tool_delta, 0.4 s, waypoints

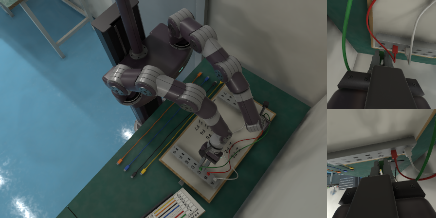R 66 1216 256, -39 79 -47, 76 -1 -65, 15. L 382 1215 495, 41 80 45, -74 1 67, 15. Base. Camera 1305, -9 90 42, 99 10 0

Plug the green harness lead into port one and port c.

R508501500500500500485 L508500500500500500485 B500500500
